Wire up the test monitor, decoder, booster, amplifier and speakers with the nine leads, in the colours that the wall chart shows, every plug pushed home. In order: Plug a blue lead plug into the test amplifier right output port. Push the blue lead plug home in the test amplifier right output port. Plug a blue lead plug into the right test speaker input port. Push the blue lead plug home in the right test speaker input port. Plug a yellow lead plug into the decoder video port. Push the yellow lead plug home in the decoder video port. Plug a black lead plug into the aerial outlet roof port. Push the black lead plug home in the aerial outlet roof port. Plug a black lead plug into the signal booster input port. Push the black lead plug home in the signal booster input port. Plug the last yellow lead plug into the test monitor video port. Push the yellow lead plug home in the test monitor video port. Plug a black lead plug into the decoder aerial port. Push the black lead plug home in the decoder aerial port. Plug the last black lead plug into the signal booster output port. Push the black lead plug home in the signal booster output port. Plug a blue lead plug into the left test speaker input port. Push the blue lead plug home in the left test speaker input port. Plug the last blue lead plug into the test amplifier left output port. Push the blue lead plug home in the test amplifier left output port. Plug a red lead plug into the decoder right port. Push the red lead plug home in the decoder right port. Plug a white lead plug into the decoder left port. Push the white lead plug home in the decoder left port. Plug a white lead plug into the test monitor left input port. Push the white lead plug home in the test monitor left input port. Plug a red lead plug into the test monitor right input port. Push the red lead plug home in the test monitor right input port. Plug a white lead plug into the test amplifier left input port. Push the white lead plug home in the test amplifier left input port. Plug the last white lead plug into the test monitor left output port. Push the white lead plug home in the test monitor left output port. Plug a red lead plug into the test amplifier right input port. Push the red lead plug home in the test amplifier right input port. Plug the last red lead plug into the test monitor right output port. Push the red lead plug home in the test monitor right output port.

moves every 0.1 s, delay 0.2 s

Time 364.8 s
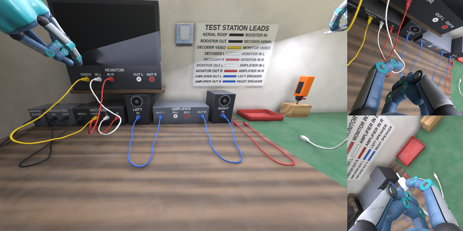C520 R619463344503577564495564423000t500518596i510500622m500484568r490500622e641445246 L443493325523575562526434570000t500482596i515500623m500516568r485500623e372443253 E500520

R504445506
R504445506500500499500
R504445506
R504445505502500499500e472474517
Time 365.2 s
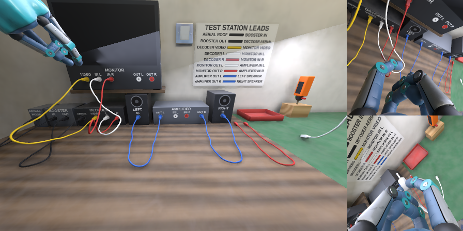C520 R621440347502577564496564423000t500518596i510500622m500484568r490500622e634439254 L443493325523575562526434570000t500482596i515500623m500517567r485500623e372443253 E500520

R504446505503499499500
R501450503505500498500
R495457503506500497500
R486469501506500498500
